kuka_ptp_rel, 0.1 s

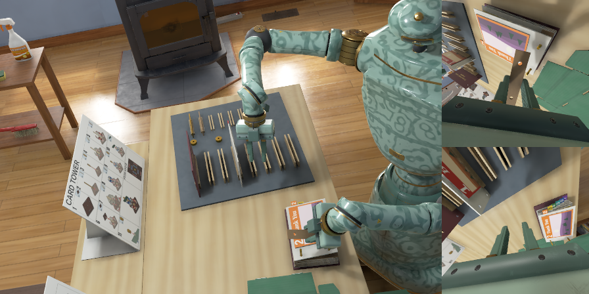R joints 117 50 -102 102 122 -86 34, 558 -224 178, 21 18 -96, -66 75 0, 28. L joints 77 18 -45 68 112 -104 35, 638 71 139, 8 -58 -81, 58 69 -43, 25. Torso joints 249. Base. Camera 1203 674 1257, -37 -64 -67, -77 62 -16

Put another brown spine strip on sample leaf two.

R: PTP_REL {A1 0.16, A2 1.33, A3 -0.22, A4 -2.67, A5 3.05, A6 -4.68, A7 -5.14}
L: PTP_REL {A1 2.94, A2 -1.80, A3 -2.88, A4 -3.96, A5 0.03, A6 -4.08, A7 0.85}
L: GRIP(0.0)
